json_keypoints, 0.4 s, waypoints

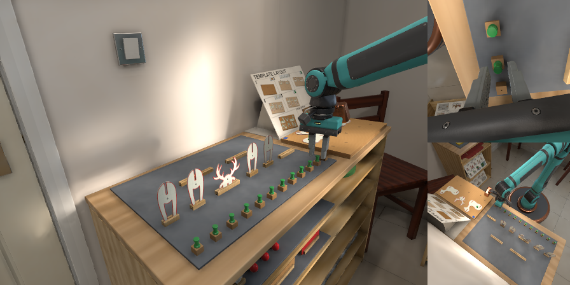R 535 -44 45, 0 0 -100, 94 35 0, 26. Base. Camera 47 574 377, 83 -43 -35, -48 -88 -6
{"arm": {"points": [535.1, -43.7, 164.8, 513.6, -52.2, 44.8, 556.4, -36.1, 44.7]}, "base": [0.0, 0.0, 0.000]}

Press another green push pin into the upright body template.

{"arm": {"points": [533.8, -42.9, 154.6, 512.0, -50.8, 34.7, 554.9, -34.7, 34.6]}, "base": [0.2, -0.1, 0.000]}
